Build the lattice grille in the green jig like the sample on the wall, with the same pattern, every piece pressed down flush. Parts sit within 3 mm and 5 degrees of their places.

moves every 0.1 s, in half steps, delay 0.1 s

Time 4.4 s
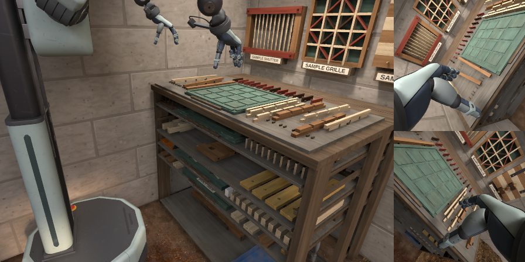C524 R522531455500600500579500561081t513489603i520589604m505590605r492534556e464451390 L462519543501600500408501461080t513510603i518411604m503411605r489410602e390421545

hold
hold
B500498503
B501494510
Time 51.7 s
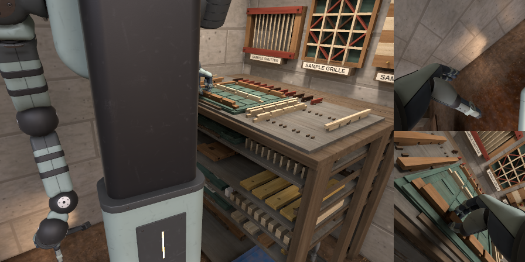C524 R504569511512599502580490559013t512525605i520550605m504550605r492536547e465459475 L387665387493600505577508437080t513510603i518411604m503411605r489410602e397558393

R499502497492500510500
R500504500488498513500
R502504501490500513500
R501502498494500510500
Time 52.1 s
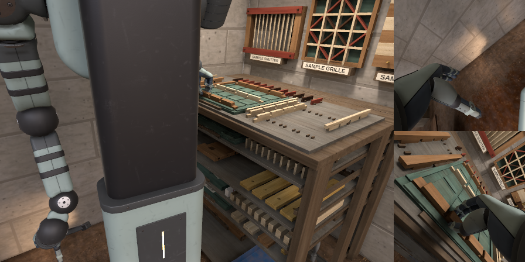C524 R504570511505600496580498560013t512525605i520551605m504550605r492536547e470457477 L387665387493600505577509437080t513510603i518411604m503411605r489410602e397558393

R499500497
R499500497
hold
hold
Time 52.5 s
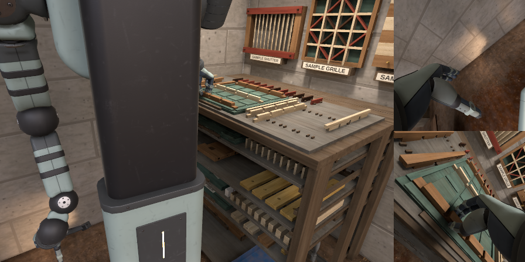C524 R504570512501600493580503560013t512525605i520551605m504550605r492536547e473456478 L387665387493600505577509437080t513510603i518411604m503411605r489410602e397558393

Rt500510497i499496499m500493497
Rt500499500i500499500m500499500
Ri500501500m500501500
hold
Rt500499500i500501500m500501500
Ri500501500
Rt500495500i500505500m500504500
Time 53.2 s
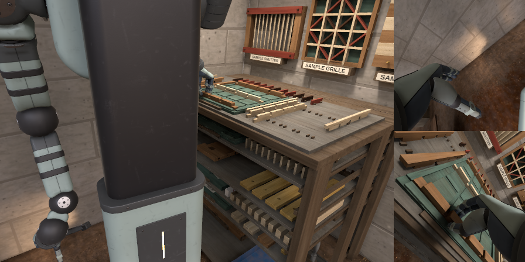C524 R504570511501600493580503560017t512523605i520553605m504553606r492536547e473456478 L387665387493600505577509437080t513510603i518411604m503411605r489410602e397558393

Ri500508500m500508499r500499504
Ri500506500m501508499r500498505
Ri500502500m501504500r500498506
Rt501500500r500499505
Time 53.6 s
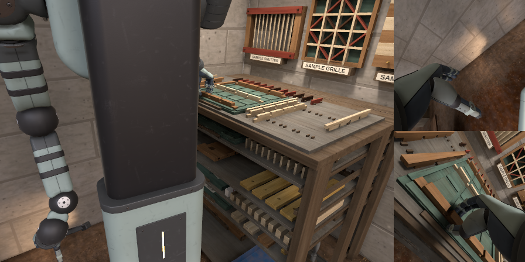C524 R504570511501600493580503560029t512519605i520560605m505560605r492534551e473456478 L387665387493600505577509437080t513510603i518411604m503411605r489410602e397558393

hold
R501496498m500499500
R501488498
R501478498
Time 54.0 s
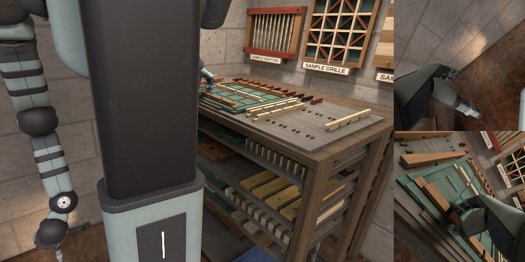C524 R504570511501600493580503560028t513519605i520559605m505560605r492534555e473456478 L387665387493600505577509437080t513510603i518411604m503411605r489410602e397558393

R501468498
R502462496
R503462497
R503466499r500500501
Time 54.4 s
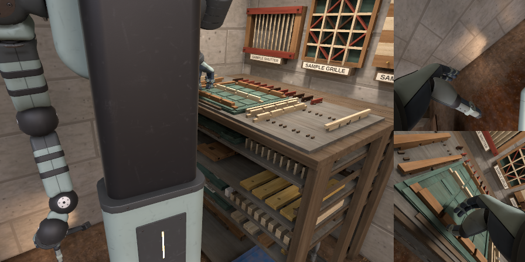C524 R504563511501600494580503560028t513519605i520559605m505560605r492534555e474450475 L387665387493600505577509437080t513510603i518411604m503411605r489410602e397558393

R501474498
R501484498
hold
hold
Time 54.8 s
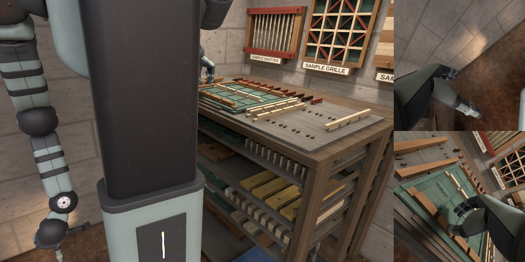C524 R504558511501600493580503560028t513519605i520559605m505560605r492534556e475445472 L387665387493600505577509437080t513510603i518411604m503411605r489410602e397558393

hold
B500499497
B501498487
B502496472
B503494458
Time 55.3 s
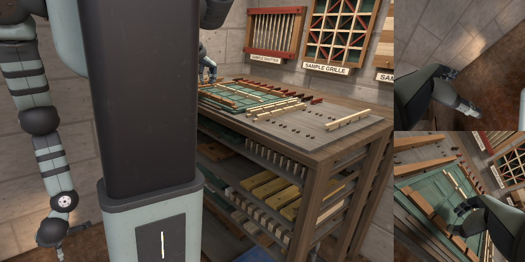C524 R508558511501600493581503558028t513519605i520559605m505560605r492534556e477445472 L387665389493600505576509435080t513510603i518411604m503411605r489410602e397558394

B504491447
B504490439
B504489432
B504489429
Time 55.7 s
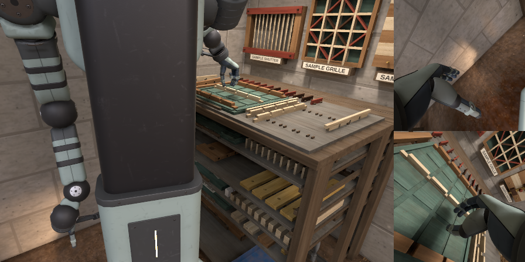C524 R533558504500600493590503543028t513519605i520559605m505560605r492534556e494445471 L393665405494600506564508423080t513510603i518411604m503411605r489410602e403558407

B505489429
B505489432
B504490437
B503491446
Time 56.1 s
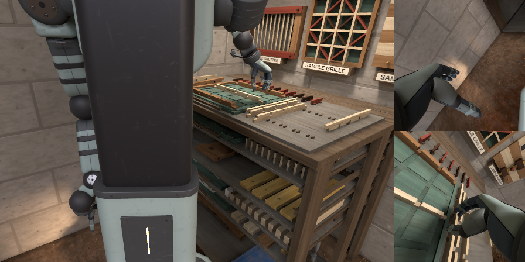C524 R562558490498600494597503523028t513519605i520559605m505560605r492534556e517445466 L404665423496600507546508411080t513510603i518411604m503411605r489410602e414558423

R499498497 B503493457
B502495470
B501498484
hold
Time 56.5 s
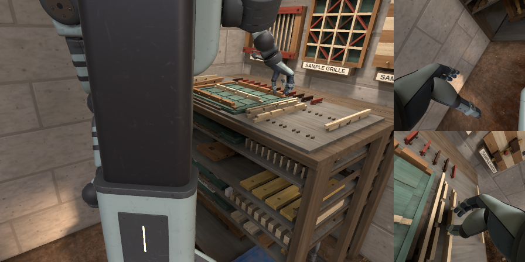C524 R577558479497600494599504511028t513519605i520559605m505560605r492534556e531445460 L412665432496600508535509407080t513510603i518411604m503411605r489410602e423558432

hold
hold
hold
hold
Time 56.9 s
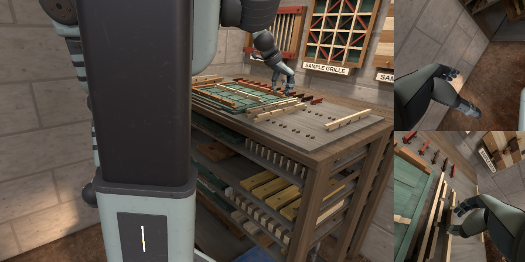C524 R576558479497600494599503511028t513519605i520559605m505560605r492534556e531445460 L411665432497600508535508407080t513510603i518411604m503411605r489410602e423558432

hold
hold
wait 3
R499498497500496500500t500504500i500497500m500497500
R500498496500492500500t500505499i500499500m500498500r500500499
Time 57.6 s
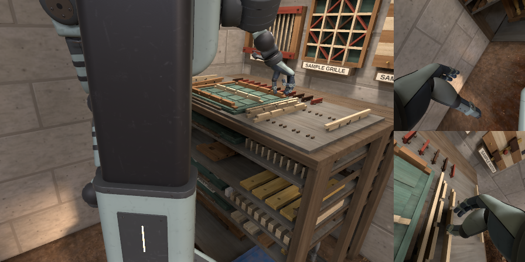C524 R577558479497600494599503511028t513519605i520559605m505560605r492534556e531445460 L412665432497600508535509407080t513510603i518411604m503411605r489410602e423558433

R499498493500486500500t501511497i500496499m500495498r500500498
R499498493502480501500t500501500i500498500m500498500r499500500
R497498492502474501500t500504499i500497499m500498499r500501500
R497500490500470500500t499496501i500501501m500501501r500500501
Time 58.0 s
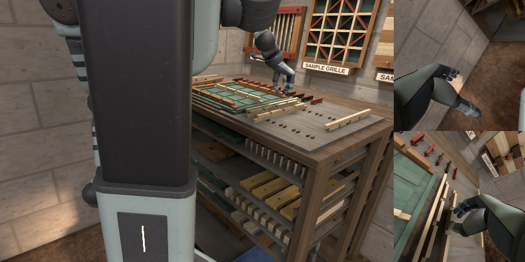C524 R576558479498600494598503521017t513526603i520556605m505555604r492534555e532444459 L412665432497600508535509407080t513510603i518411604m503411605r489410602e423558433

R497500490500466500500i500501501
R498500488502464501500
R496500488502462501500
R496498488502462501500
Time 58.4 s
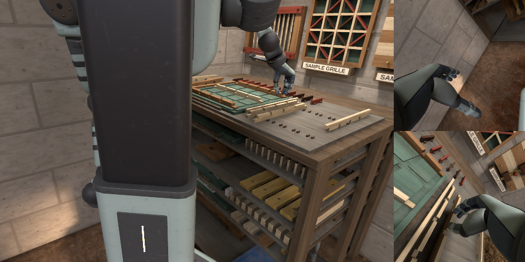C524 R576558477499600494589503545021t513523604i520557606m505556605r492534555e535443458 L412665432497600508535509407080t513510603i518411604m503411605r489410602e423558433

R496498488502464501500
R496500488502464501500
R496500490500462500500
R496500490500462500500
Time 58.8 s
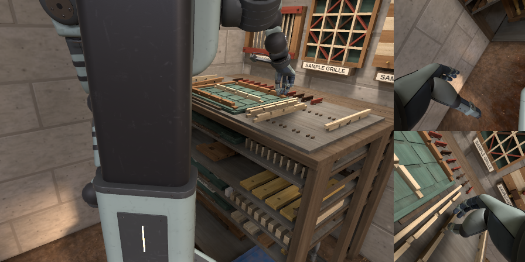C524 R576558475501600496573502569021t512523604i520556606m505556605r492534556e544441454 L412665432497600508535509407080t513510603i518411604m503411605r489410602e423558433

R496500488502462501500
R496500488502462501500
R498498488499462502500
R496498490499462502500
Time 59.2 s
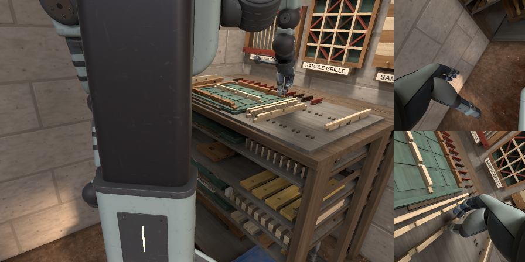C524 R575558473502600497550501587021t512523604i520556606m505556605r492534556e559440446 L412665432497600508535509407080t513510603i518411604m503411605r489410602e423558433

R496500490502462501500e556508458
R496500490502462501500
R496500490500460500500
R496500490500462500500
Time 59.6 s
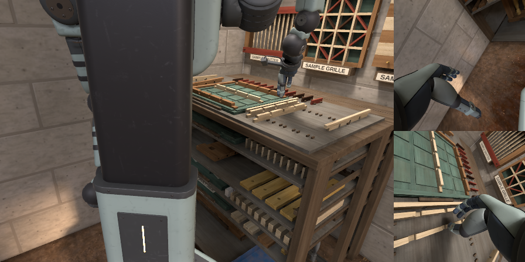C524 R575558471502600498524501597021t512523604i520556606m505556605r492534556e572441436 L412665432497600508535509407080t513510603i518411604m503411605r489410602e423558433

R496500490502462501500
R496500490502462501500
R498502488499462502500
R496504488499462502500
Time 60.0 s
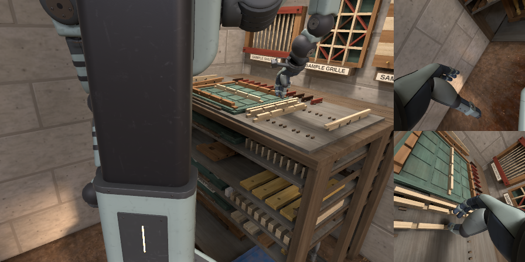C524 R574559469502600500494501600021t512523604i520556606m505556605r492534556e578443430 L412665432497600508535509407080t513510603i518411604m503411605r489410602e423558433

R496506490502462501500
R496506490502464501500
R496508490499466502500
R497510490499468502500
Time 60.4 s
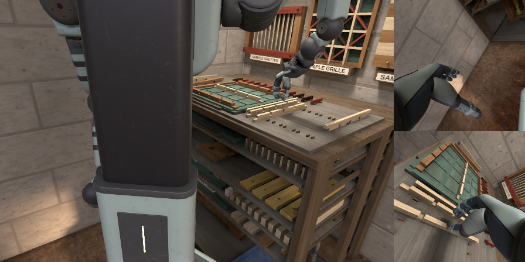C524 R574560467501600500466500594021t512523604i520556606m505556605r492534556e581446428 L412665432497600508535509407080t513510603i518411604m503411605r489410602e423558433

R497512492500472500500
R497514492500476500500
R498516495500484500500
R499516497500490500500
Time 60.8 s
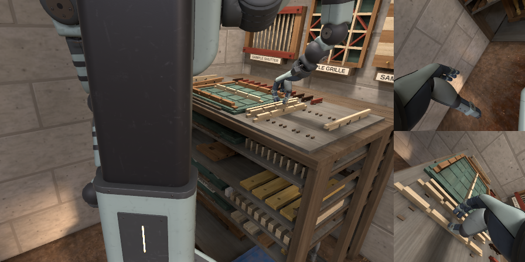C524 R574563465500600500446500584021t512523604i520556606m505556605r492534556e583449430 L412665432497600508535509407080t513510603i518411604m503411605r489410602e423558433

R497510497
hold
hold
hold
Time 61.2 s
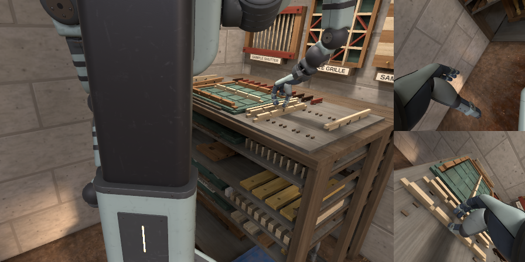C524 R574566465500600500442500582021t512523604i520556606m505556605r492534556e584452431 L412665432497600508535509407080t513510603i518411604m503411605r489410602e423558433

hold
hold
hold
R496498498
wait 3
R498504499502498501500
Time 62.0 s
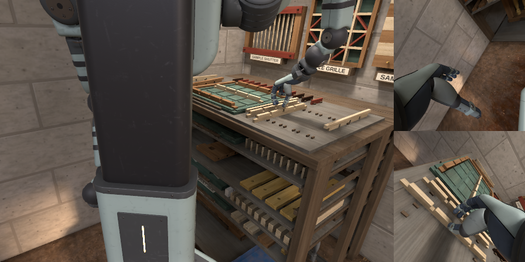C524 R573566465500600500443500582021t512523604i520556606m505556605r492534556e584451431 L412665432497600508535509407080t513510603i518411604m503411605r489410602e423558432

R497512501
R499522502500498500500
R500528500500498500500t500501500i500497499m500498500
R498524499t500504500i500494499m500495500
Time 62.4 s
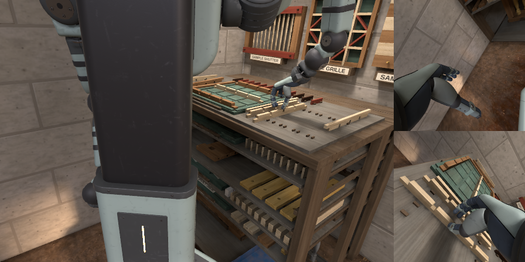C524 R573569465500600500442500581021t512523604i520556606m505556605r492534556e585454431 L412665432497600508535509407080t513510603i518411604m503411605r489410602e423558433

R496516498i500494500
Rt500504500m500495500
R499500497t500504500i500496500m500495500
Ri500495500m500495500
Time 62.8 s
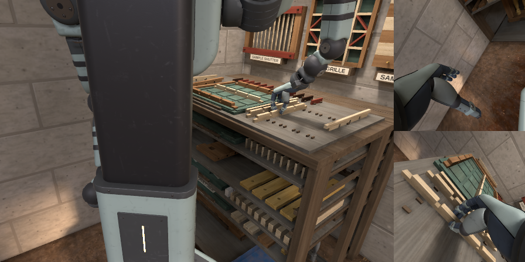C524 R573573465499600500441499581012t513526604i520550605m505551605r492534556e587458432 L412665432497600508535509407080t513510603i518411604m503411605r489410602e423558433

Rt500504500i500495500m500495500
Rt500501499i500499499m500499499
Rt501507498i499498498m500498498r500500499
R499498497t501512496i499496498m500496497r500500497
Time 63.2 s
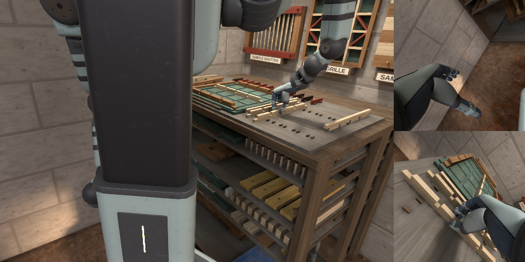C524 R573573465500600501441499581007t513527605i520547606m505547606r492534556e587458432 L412665432497600508535509407080t513510603i518411604m503411605r489410602e423558432

R498486499t501513496i499495498m499495497
R498472499i499494498m499494497r500500498
R496456498r500500498
R496442498m500494498r500500498
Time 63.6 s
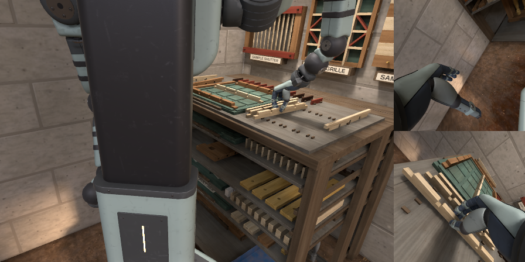C524 R574570465500600501441499581006t513529604i520548605m505548605r492534553e586456432 L412665432497600508535509407080t513510603i518411604m503411605r489410602e423558432

R491432505501506498500r500500498
R482430512498514499500
R471446523496524498500r500500498
R462468534496532498500
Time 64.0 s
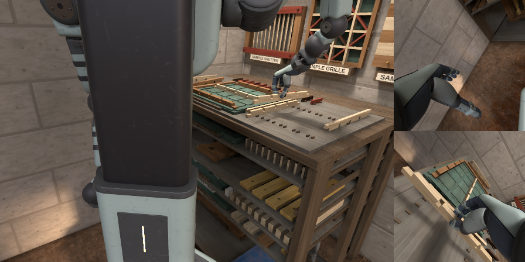C524 R572556467500600500445500584006t513529604i520547605m505547605r492534550e578443429 L412665432497600508535509407080t513510603i518411604m503411605r489410602e423558432

R460484540494534498500
R460492540494534498500r500501498
R459496537496536498500
R459498537496536498500
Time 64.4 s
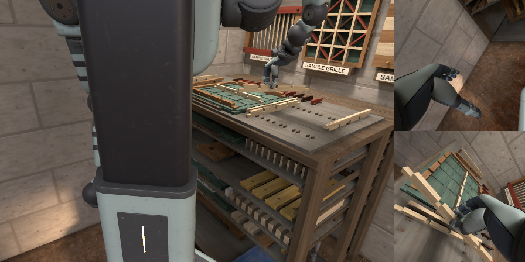C524 R564552475501600496468504595006t513529604i520547605m505547605r492534548e568437434 L412665432497600508535509407080t513510603i518411604m503411605r489410602e423558433

R459498537496536498500
R461498538496536500500r500501499
R461498538496536500500
R463498539496536500500
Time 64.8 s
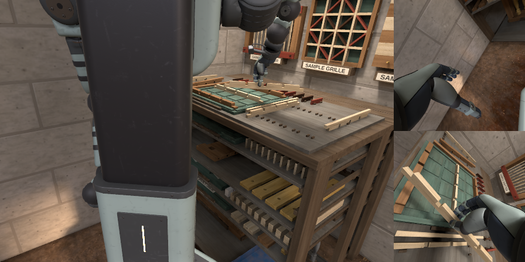C524 R555552484499600492495507600006t513529604i520547605m505547605r492535547e554435444 L412665432497600508535509407080t513510603i518411604m503411605r489410602e423558433

R463498539496536500500
R461496538497536501500
R461498538497536501500
R463498539497538501500
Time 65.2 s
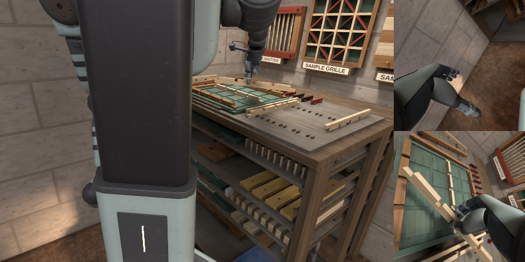C524 R546551493496599490521511597006t513529604i520547605m505547605r492536546e535435451 L412665432497600508535509407080t513510603i518411604m503411605r489410602e423558432

R463498539497536503500
R463498539497536503500
R463500539497536503500
R463502539497536503500e472522515
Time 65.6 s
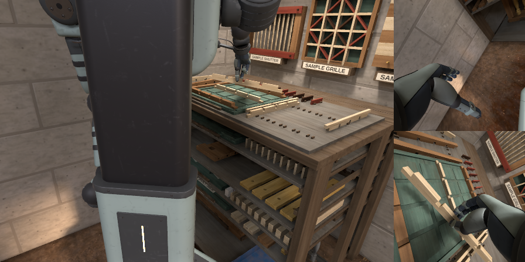C524 R537551502491599488547515587006t513529604i520547605m505547605r492536546e522437454 L411665432497600508535509407080t513510603i518411604m503411605r489410602e423558432

R461506538497536503500e492526520
R463510539498534504500e496530524
R466520536498532504500
R468528530499530502500
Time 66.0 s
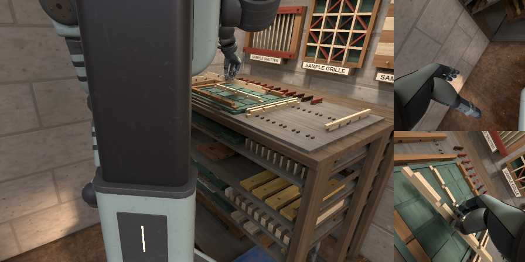C524 R528553511485598488568519571006t513529604i520547605m505547605r492536546e518443458 L411665432497600508535509407080t513510603i518411604m503411605r489410602e423558433

R476538521499520502500e497546529
R487542512499510502500e514544529
R497536503
R501526498
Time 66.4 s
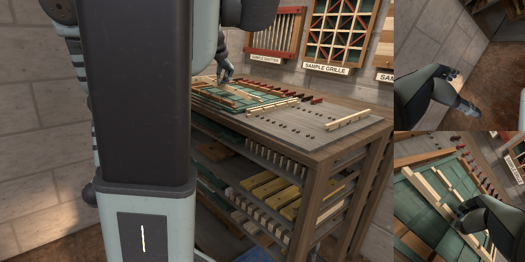C524 R523561517482598490579521558006t513529604i520547605m505547605r492536546e517452464 L411665432497600508535508407080t513510603i518411604m503411605r489410602e423558433

hold
R501500498
hold
hold
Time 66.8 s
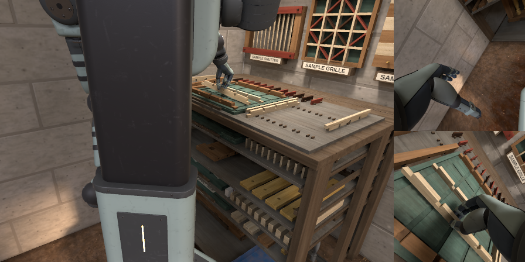C524 R523565517482598490579521558006t513529604i520547605m505547605r492536546e517455465 L411665432497600508535509407080t513510603i518411604m503411605r489410602e423558432

R501500498
R501500498500502500500
R499504502496502498500
R498508506495502496500
R498510504
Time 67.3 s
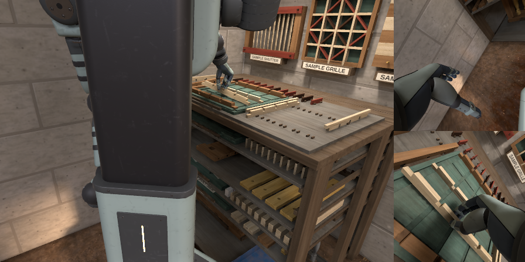C524 R523565517482598489579521557006t513529604i520547605m505547605r492536546e517456466 L411665432497600508535509407080t513510603i518411604m503411605r489410602e423558432

R498510499498500499500
R502508494
R505504493
R504504495
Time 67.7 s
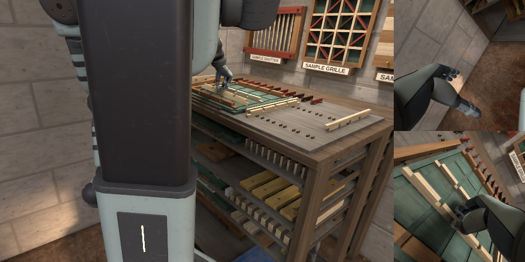C524 R523568518483598487580521557006t513529604i520547605m505547605r492536546e516458467 L411665432497600508535508407080t513510603i518411604m503411605r489410602e423558432

R504506500
R506504502498500499500
R507502503499500497500
R506500502502500494500
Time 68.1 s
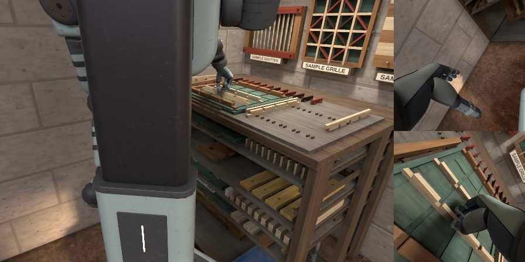C524 R523569518484598486580521556006t513529604i520547605m505547605r492536546e516459467 L411665432497600508535508407080t513510603i518411604m503411605r489410602e423558432

R502500501506500492500e494512504
R498500499511500485500e490512503
R495500496514500482500e480516502
R492500493514500482500
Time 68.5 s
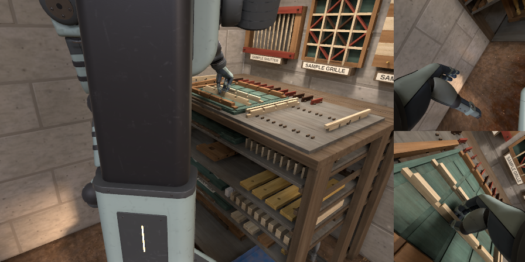C524 R524569518491599490581513557006t513529604i520547605m505547605r492536546e514461468 L411665432497600508535509407080t513510603i518411604m503411605r489410602e423558432

R492502493511500485500e480520502
R497500497506500492500
R501500498t502512496m499493496r500501500
hold
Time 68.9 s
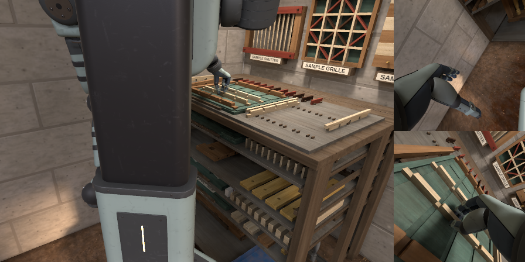C524 R523570518501600498582500557006t512529604i520547605m505547605r492536546e510464468 L411665432497600508535508407080t513510603i518411604m503411605r489410602e423558432

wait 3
R502500496
hold
hold
Rt501509497i499496499m500495498
Rt500503499i500499499m500498499
Rt500499500i500501500m500501500
R502502496
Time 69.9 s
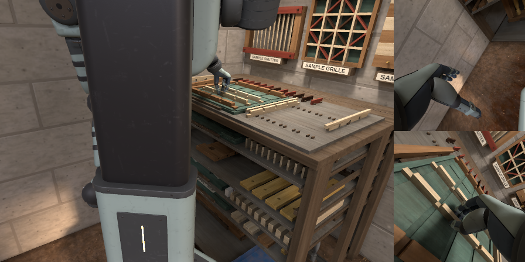C524 R523570518501600498582500557007t513528604i520548605m505548605r492537546e510464468 L411665432497600508535509407080t513510603i518411604m503411605r489410602e423558432

Rt500499500i500501500m500501500
Rt500499500i500501500
R501498498t500497500i500503500m500503500
Rt500495500i500506500m500506500r500499502
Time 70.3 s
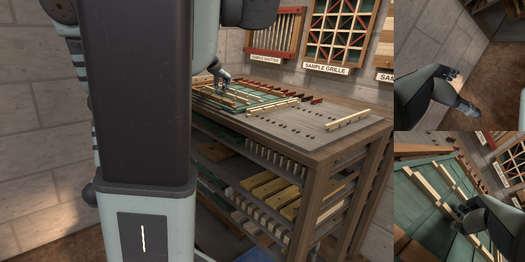C524 R523570518501600498582500557010t512527604i520549605m505549605r492537546e510464468 L411665432497600508535509407080t513510603i518411604m503411605r489410602e423558433

Rt500496500r500498505
Rt500498500r500498506
R501496498r500498505
R501488498r500499504
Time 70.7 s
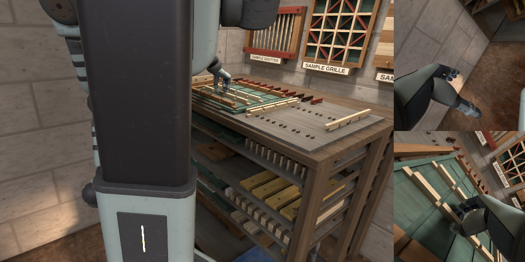C524 R523570518501600498582500557019t512523604i520555605m505555605r492534552e510464468 L411665432497600508535509407080t513510603i518411604m503411605r489410602e423558433

R501476498t500498500i500502500m501502500e513486499
R505460498500498500500t500495500i500506500m501506500e531474498
R512450496500494500500t500492500i500509500m500509500r500500501e533464492
R529458492503484499500t500492500i500508500m500508500e535462488
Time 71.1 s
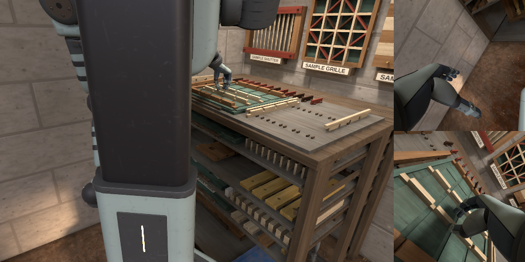C524 R524564518501600498581500558027t512520604i520559605m505559605r492533555e514460467 L411665432497600508535508407080t513510603i518411604m503411605r489410602e423558432

R547470491503474497500m500505500
R558482489503468497500
R561492488503464497500
R562498486505464498500
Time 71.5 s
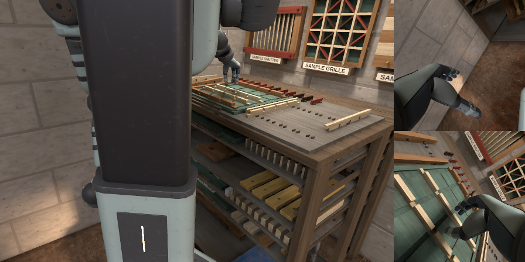C524 R534558516504600501567497574039t512513604i520565605m505565605r492533555e523452464 L411665432497600508535509407080t513510603i518411604m503411605r489410602e423558432

R559498488505464498500
R559498488505464498500
R561498488505464498500
R561500488505464498500
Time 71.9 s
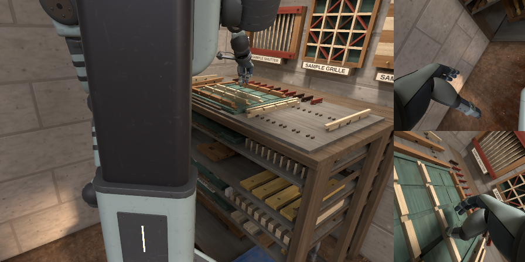C524 R548558514505600507544492589040t512513604i520565605m505565605r492533555e537448461 L411665432497600508535509407080t513510603i518411604m503411605r489410602e423558432

R561500488506464500500
R559500488506464500500
R558498489504464500500
R558498491506462500500
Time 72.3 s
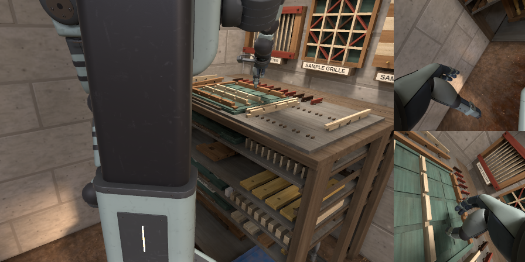C524 R562558512504599512519487597040t512513604i520565605m505565605r492533555e556448455 L412665432497600508535509407080t513510603i518411604m503411605r489410602e423558432

R558498491506462500500
R558498489506462502500
R558498491506462502500
R558500491507464503500
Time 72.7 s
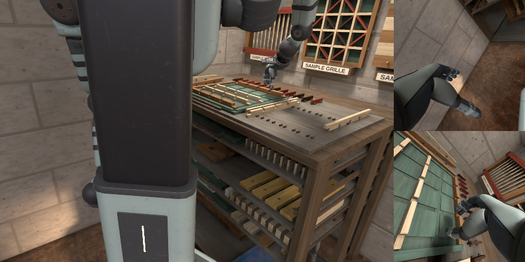C524 R576558510499599517491483598040t512513604i520565605m505565605r492533555e571452448 L412665432497600508535509407080t513510603i518411604m503411605r489410602e423558432

R558498491507464503500
R559498492506464502500
R558500491506464502500
R553504492505466504500
